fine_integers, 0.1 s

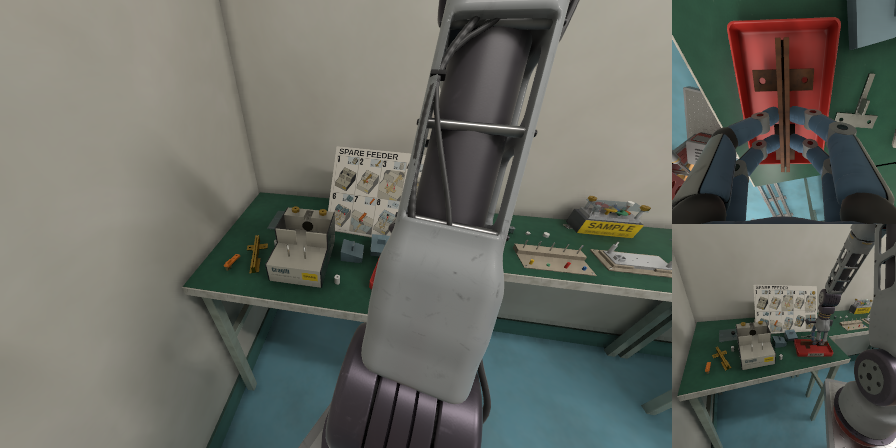R 410 -390 863, 0 0 -100, 28 -96 0, 6, tips 18 -10 146, 18 11 146, -18 11 146, -18 -10 146. Base. Head -50 37. Camera 270 123 1388, 51 -62 -60, -77 -64 0
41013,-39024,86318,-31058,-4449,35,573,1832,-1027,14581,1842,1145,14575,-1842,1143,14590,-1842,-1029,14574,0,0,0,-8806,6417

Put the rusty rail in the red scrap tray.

41103,-39237,84870,-30966,-4525,-420,0,1833,1013,13496,1842,-1837,12890,-1842,-1837,12865,-1842,1874,12969,-7,14,0,-8796,6418
